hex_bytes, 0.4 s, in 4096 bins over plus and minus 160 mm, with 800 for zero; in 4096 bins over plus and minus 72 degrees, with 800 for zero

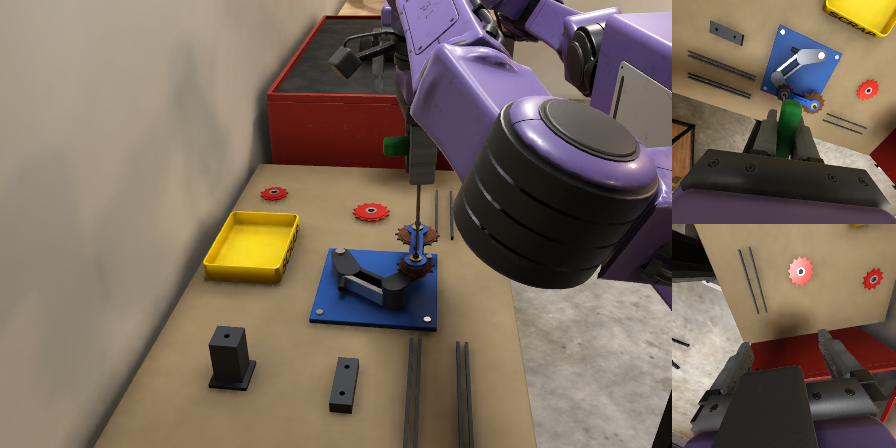R 111 312 948, 0 100 0, -99 0 14, 94. L 88 312 644, 0 100 0, -4 0 100, 21. Base. Camera 506, -2 51 86, 100 3 0

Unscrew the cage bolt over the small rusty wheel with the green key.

8008008008008008000008058017FD7FE803D3BFFF800800800
